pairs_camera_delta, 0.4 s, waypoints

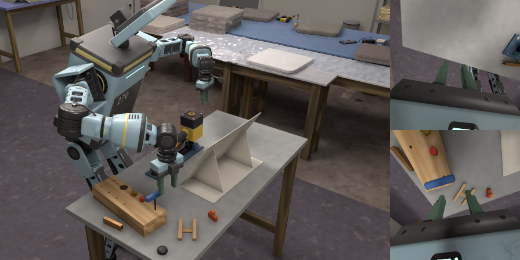R -98 202 1448, -2 87 49, 74 -31 60, 48. L 51 -151 2135, -1 88 48, -51 41 -76, 29. Base. Camera 1042, 2 -88 -48

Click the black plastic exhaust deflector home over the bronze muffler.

R: position x=-20 y=+88 z=-95 rotation rx=-0.1 ry=+0.4 rz=+0.3 | L: position x=+0 y=+0 z=+0 | base forward=+0 left=+0 turn_left=+0.0
